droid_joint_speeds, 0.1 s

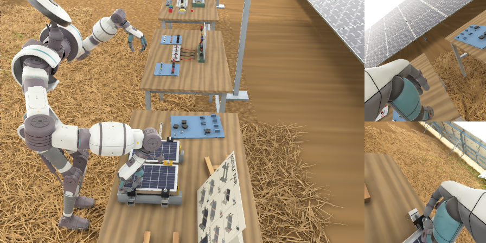R joints 96 72 -86 87 75 -115 163, 574 -653 117, 1 -1 -100, -85 -53 -1, 0, tips 19 43 134, 28 71 136, 9 56 79. L joints 4 56 49 133 69 -97 14, 446 522 290, 0 1 -100, -100 0 0, 40, tips 21 -28 153, 33 -89 155, 9 -88 155. Torso joints 503. Base. Camera 808 -1738 1232, -1 83 -56, 100 3 2

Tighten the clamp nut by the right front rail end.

[0.00, 0.00, 0.00, 0.00, 0.00, 0.00, 0.00, 1.00, 0.000, 0.000, 0.000, 0.000, 0.000, 0.000, 0.000, 0.000, 0.000, 0.00, 0.00, 0.00, 0.00, 0.00, 0.00, 0.00, 0.67, 0.000, 0.000, 0.000, 0.000, 0.000, 0.000, 0.000, 0.000, 0.000, 0.000, 0.000, 0.000, 0.00]
